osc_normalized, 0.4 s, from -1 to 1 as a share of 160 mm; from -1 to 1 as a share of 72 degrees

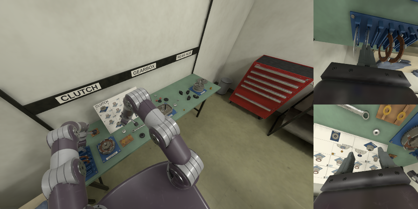R 584 -48 170, 44 11 -89, -60 78 -20, 69. L 554 334 95, -10 49 -87, -98 -18 2, 2. Base. Camera 16 -37 893, 61 -32 -72, -47 -88 0

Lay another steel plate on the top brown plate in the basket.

[0.000, 0.000, 0.000, 0.000, 0.000, 0.000, -0.47, 0.003, -0.072, 0.257, 0.005, -0.036, 0.003, 1.00, 0.000, 0.000, 0.000]
